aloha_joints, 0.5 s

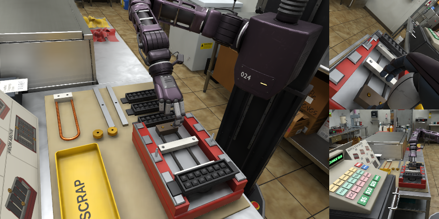R joints 108 60 -113 125 102 -36 -11, 413 -84 104, 3 12 -99, 35 93 13, 52, tips 13 7 104, 20 71 106, 5 72 106, -8 34 55, -18 32 50. Torso joints 578. Base. Camera 797 207 484, -62 -51 -60, -70 71 11
[1.892, 1.040, -1.966, 2.184, 1.777, -0.620, -0.184, 0.64, 0.013, 0.007, 0.104, 0.020, 0.071, 0.106, 0.005, 0.072, 0.106, -0.008, 0.034, 0.055, -0.018, 0.032, 0.050, 0.578, 0.000, 0.000, 0.000]

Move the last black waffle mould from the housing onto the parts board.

[1.898, 0.600, -1.937, 1.937, 1.684, -0.535, 0.112, 0.64, 0.013, 0.007, 0.104, 0.020, 0.071, 0.106, 0.005, 0.072, 0.105, -0.008, 0.034, 0.055, -0.018, 0.033, 0.049, 0.577, 0.000, 0.000, 0.000]
